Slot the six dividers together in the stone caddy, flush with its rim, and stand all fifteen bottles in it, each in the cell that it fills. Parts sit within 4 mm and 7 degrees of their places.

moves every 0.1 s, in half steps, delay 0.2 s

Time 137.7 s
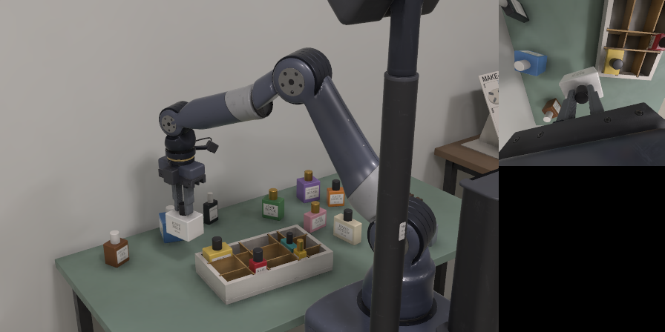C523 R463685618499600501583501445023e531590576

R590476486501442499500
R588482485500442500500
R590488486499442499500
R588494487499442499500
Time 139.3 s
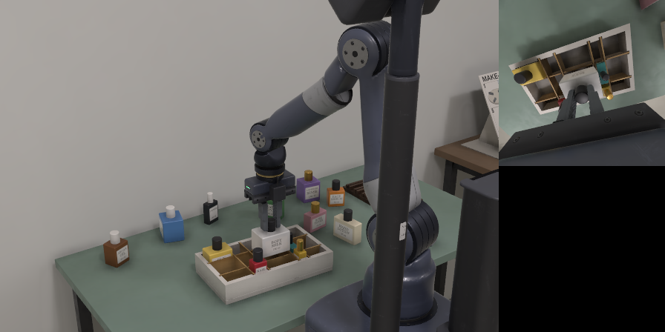C523 R509695609500600500588500548023e555579567

hold
hold
hold
R500500500
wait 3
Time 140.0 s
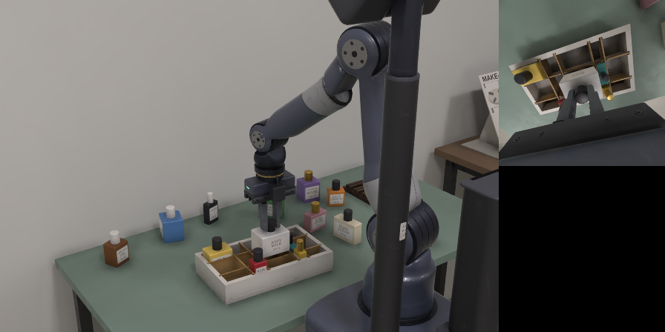C523 R509696609500600500588500548023e555579568

R501500499
R501504499500498500500
R500508500
R501510501
R503510500
R503508500
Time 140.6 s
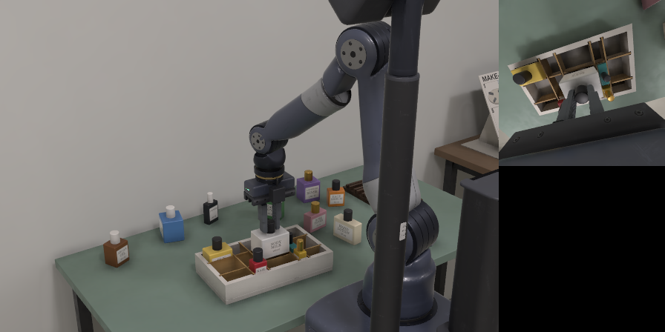C523 R509698609501600500587500548023e554580569

R501508499
R500508500
R500510500
R503510500
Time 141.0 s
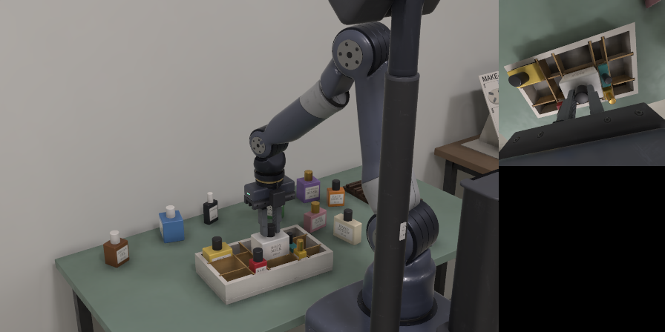C523 R509700609500600500587500548023e552580570

R503510500
R501508501
R500508500
R501508499
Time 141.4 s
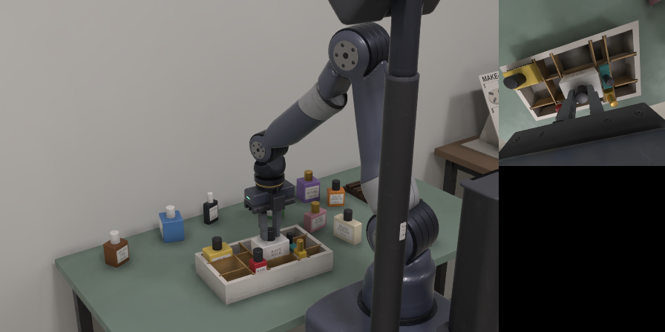C523 R509702609501600500587500548023e551581571

R503510500
R503510500
R501508501
R500508500
